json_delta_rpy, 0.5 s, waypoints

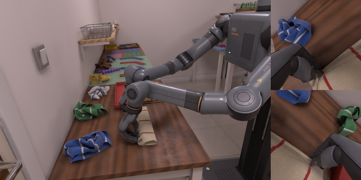R 646 -51 823, -39 -2 -92, 92 2 -39, 0, tips 16 42 125, 24 54 126, 6 52 125, -13 47 121. L 639 158 826, -39 0 -92, -92 -2 39, 0, tips 16 -39 124, 24 -52 125, 6 -48 125, -13 -47 121. Base. Camera 632 783 1325, -1 -91 -41, -100 5 -8

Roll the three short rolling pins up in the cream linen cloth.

{"right": {"position": {"x": 1.3, "y": 0.0, "z": -2.3}, "rotation": {"roll": 0.0, "pitch": -0.6, "yaw": 0.0}, "thumb": {"thumb_x": 4.6, "thumb_y": 30.2, "thumb_z": -13.7}, "index": {"index_x": -2.1, "index_y": -19.8, "index_z": -8.2}, "middle": {"middle_x": 0.0, "middle_y": -9.5, "middle_z": -5.1}, "ring": {"ring_x": -0.5, "ring_y": -0.1, "ring_z": 0.0}}, "left": {"position": {"x": 1.2, "y": 0.3, "z": -2.6}, "rotation": {"roll": 0.0, "pitch": -0.6, "yaw": 0.2}, "thumb": {"thumb_x": 4.1, "thumb_y": -28.4, "thumb_z": -12.7}, "index": {"index_x": -1.9, "index_y": 17.5, "index_z": -7.6}, "middle": {"middle_x": 0.0, "middle_y": 9.1, "middle_z": -5.0}, "ring": {"ring_x": 0.4, "ring_y": 0.0, "ring_z": 0.0}}}
